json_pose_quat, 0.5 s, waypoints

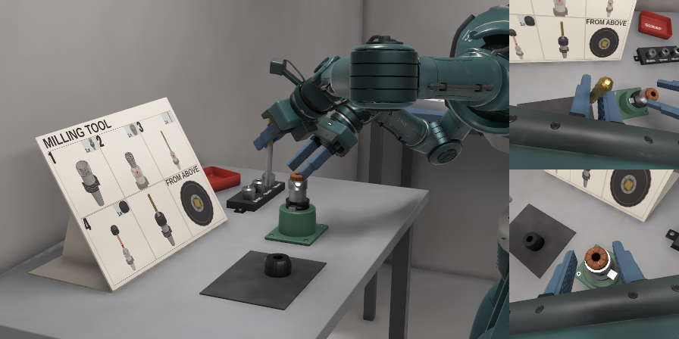R 447 23 145, 56 51 -65, 67 -74 1, 50. L 462 190 238, 71 -28 -65, -36 -93 0, 11. Base. Camera -47 1546 599, 35 -90 -28, -93 -36 0
{"right": {"position": [0.447, 0.023, 0.145], "rotation": [0.148, -0.846, -0.330, -0.391], "gripper": 0.050}, "left": {"position": [0.462, 0.190, 0.238], "rotation": [0.076, 0.892, -0.169, 0.413], "gripper": 0.011}, "base": [0.000, 0.000, 0.000]}

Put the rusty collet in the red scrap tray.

{"right": {"position": [0.448, 0.023, 0.136], "rotation": [0.146, -0.848, -0.326, -0.391], "gripper": 0.022}, "left": {"gripper": 0.000}}
